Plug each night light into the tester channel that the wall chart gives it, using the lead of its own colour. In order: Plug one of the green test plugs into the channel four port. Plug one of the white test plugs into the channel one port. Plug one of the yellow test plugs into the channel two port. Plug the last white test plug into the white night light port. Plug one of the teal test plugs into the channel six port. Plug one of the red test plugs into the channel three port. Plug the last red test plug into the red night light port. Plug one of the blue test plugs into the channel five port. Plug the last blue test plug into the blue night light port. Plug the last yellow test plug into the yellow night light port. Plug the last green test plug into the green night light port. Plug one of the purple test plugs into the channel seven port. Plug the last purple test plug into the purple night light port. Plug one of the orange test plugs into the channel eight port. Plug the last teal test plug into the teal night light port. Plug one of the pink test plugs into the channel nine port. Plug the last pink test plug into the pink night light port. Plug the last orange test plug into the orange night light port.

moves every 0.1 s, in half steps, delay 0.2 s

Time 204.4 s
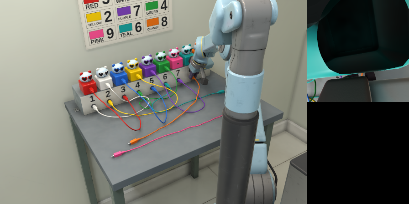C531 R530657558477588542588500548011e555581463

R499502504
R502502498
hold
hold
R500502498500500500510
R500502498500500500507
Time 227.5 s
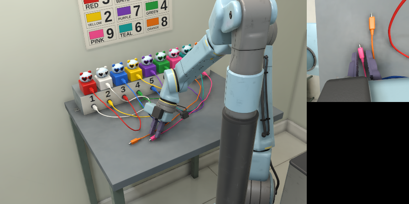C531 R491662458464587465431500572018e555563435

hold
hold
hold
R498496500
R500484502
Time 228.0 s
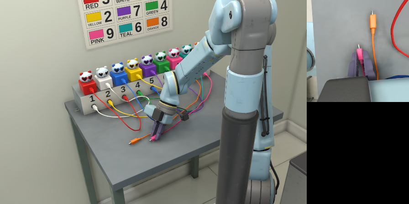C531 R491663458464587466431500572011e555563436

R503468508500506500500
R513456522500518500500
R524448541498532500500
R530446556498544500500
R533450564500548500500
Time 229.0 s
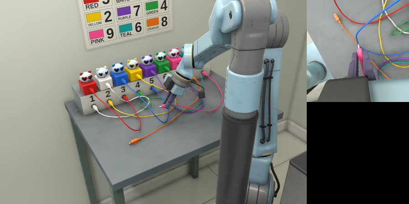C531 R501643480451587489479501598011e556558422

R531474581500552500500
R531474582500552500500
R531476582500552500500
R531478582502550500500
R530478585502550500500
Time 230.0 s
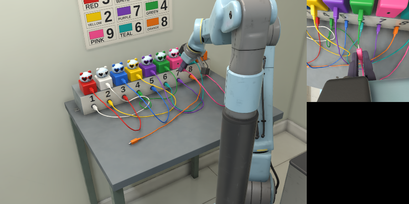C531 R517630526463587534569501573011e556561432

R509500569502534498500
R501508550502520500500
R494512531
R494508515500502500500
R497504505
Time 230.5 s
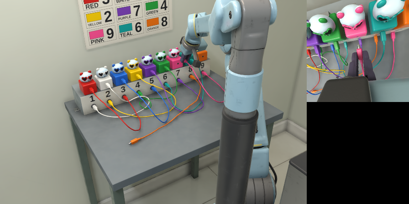C531 R520630544475587544587500549011e551567444

hold
hold
hold
R498510498
R496518499
R494524501
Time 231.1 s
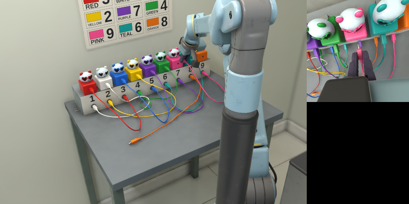C531 R519630546476587544588500548011e550568446

R495526505
R495522509
R495516511502500500500
R493508511
R492504513
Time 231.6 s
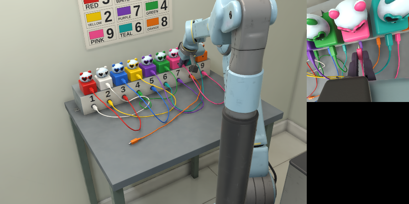C531 R518636546476587543588500548011e550570449

R492500515
R492502515
R490502517
R491502519
R492502517
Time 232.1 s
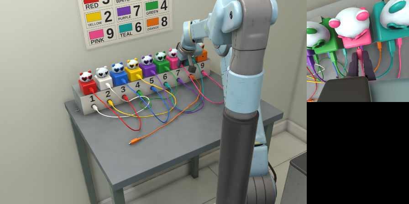C531 R516637549476587544588500548011e548572451

hold
R494502513
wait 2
R499502504
R502502498
hold
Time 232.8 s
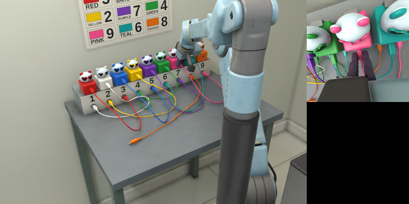C531 R516637550476587543588500548011e548573453

hold
R502502498498500500510
R502502498498500500507
hold
hold
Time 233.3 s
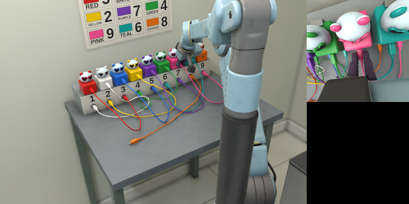C531 R516637550475586544587500549016e548572452

R502496500
R503484494
R502472482500498500500
R493470461500488500500
R480478444500476500500
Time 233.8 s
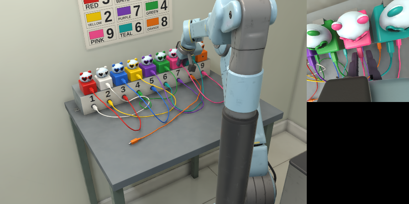C531 R516635549475586544587500549018e549571451

R467490424500464500500
R458502413500456500500
R455508407500450500500
R453512408500448500500
R453516406500450500500
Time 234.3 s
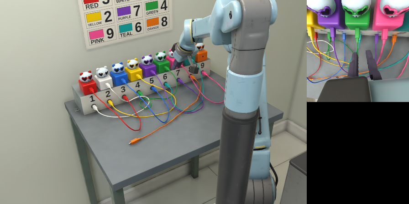C531 R509632530464586535569500572018e552565440

R453516408500450500500
R455516409500450500500e511492476
R453518408498450500500e509492481
R453518410498452500500
R453518408500450500500
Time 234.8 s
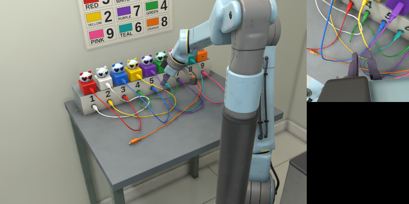C531 R497637504452587515529499596018e555561431

R455520409500450500500
R453522408500450500500
R453526410500452500500
R456530411498452500500
R456536411498452500500
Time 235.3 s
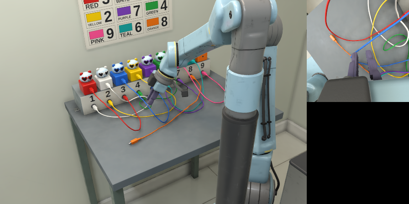C531 R485642479451587492483499599018e555559427

R458542417500454500500
R462544427500460500500
R470544444500470500500
R483538468500482500500
R494530487
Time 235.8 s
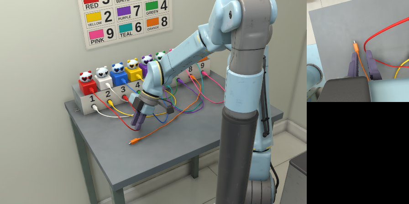C531 R474653457459587473445500583018e551562433

R500516498
hold
hold
hold
hold
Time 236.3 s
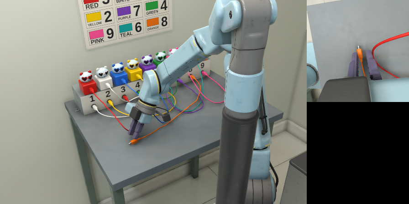C531 R473658454460587470440500580018e550564438

R504510497500498500500
R508518497
R506520497
R502518500
R500514500
R500508500500500500482
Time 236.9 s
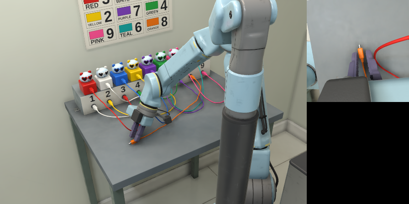C531 R474661454460587470440500580018e550565440

hold
hold
hold
R500498500
R500484502
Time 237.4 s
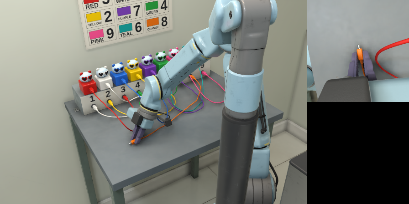C531 R474663454460587470440500580011e550566441

R505466507500504500500
R522450529500516500500
R537442551500528500500
R552444570500536500500
R561450580500540500500
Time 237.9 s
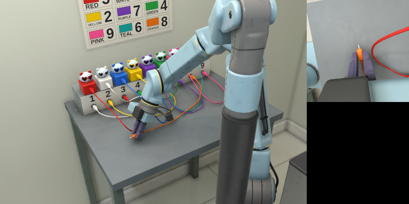C531 R476657456459587472444500583011e552563436

R569458589500542500500
R569466588500542500500
R569472588500542500500
R571476589500542500500
R573480593500544500500
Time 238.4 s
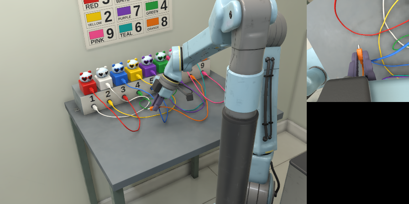C531 R492644478451587489478500598011e557559426

R571480591500542500500
R573480593500544498500
R573482593500544500500
R569482589500542500500
R571482593500544500500
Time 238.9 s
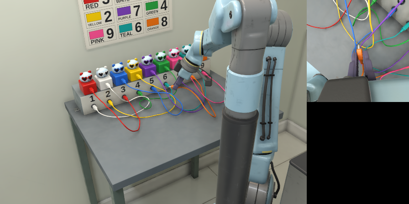C531 R511638504451587509519500598011e561560429

R569484591500544500500
R571484593500544500500
R567484592502542500500
R565484594502544500500
R566486596500544500500
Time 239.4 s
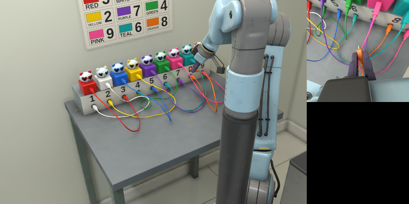C531 R530633529458587527556501583011e565565438

R562490597500542498500
R550494586500536498500
R534500568502528500500
R517506550502516500500
R498510533500506500500
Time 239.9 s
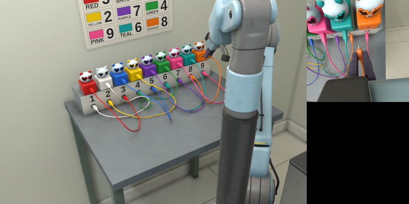C531 R546629554472587541583500556011e564573453

R494508515500502500500
hold
hold
hold
R500500500
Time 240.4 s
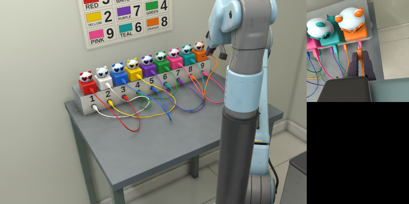C531 R548631562476587544587500549011e563578459

hold
R498504500
R496512499
R496518499
R496522501
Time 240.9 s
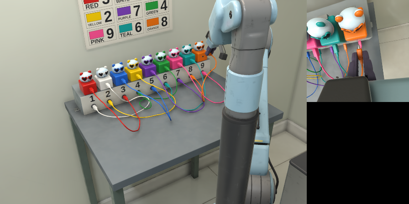C531 R548631562476587544587500549011e563578459

R497522505
R495520509
R494512513
R492506513
R492502513
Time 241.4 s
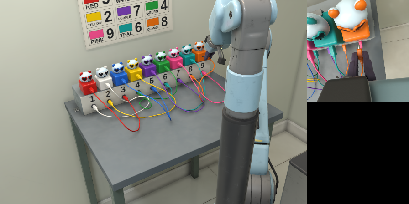C531 R546636563475587543587500549011e563579460

R494500515
R492500517
R491502519
R491502519
hold
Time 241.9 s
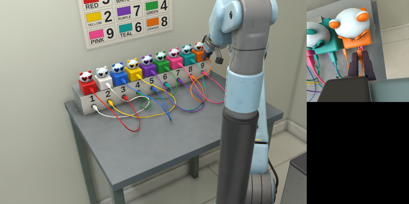C531 R545637566476587543587501549011e562582464

hold
R499502504
R502502498
R501502496
hold
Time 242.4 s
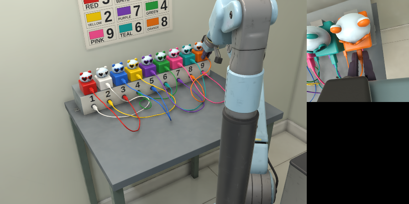C531 R544637567476587543587500549011e561582464

R502500498
hold
R502500498500500500510
R502500498500502500507
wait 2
R502498498
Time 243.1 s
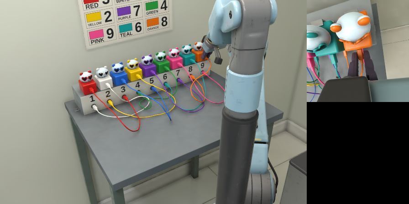C531 R544637566475586544588500548017e562582464

R505484491
R509466481
R520448457
R534442437500498500522
R542440426
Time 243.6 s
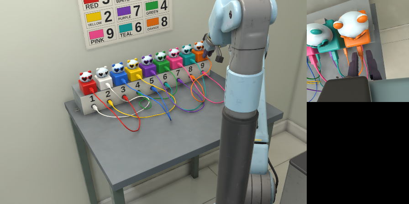C531 R545634564476586544588500548018e562579461

R539450430498500500500
R529462446
R518476467
R508490487
hold
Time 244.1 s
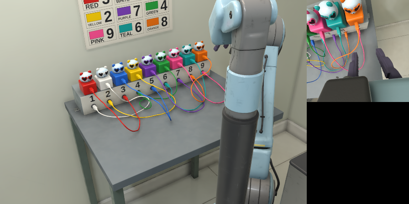C531 R555620547476586544588500548040e565568444

hold
hold
hold
hold
hold
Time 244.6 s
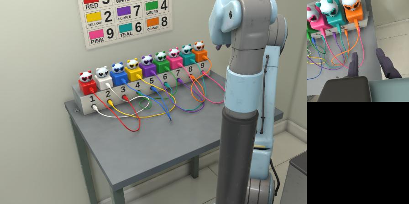C531 R556618546476587544587500548040e565567443

hold
hold
hold
hold
hold
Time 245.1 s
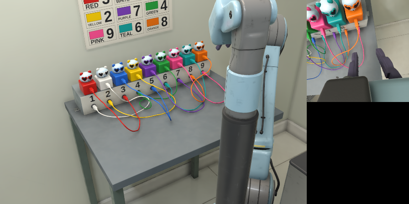C531 R556618546476587544587500548040e565567443

done
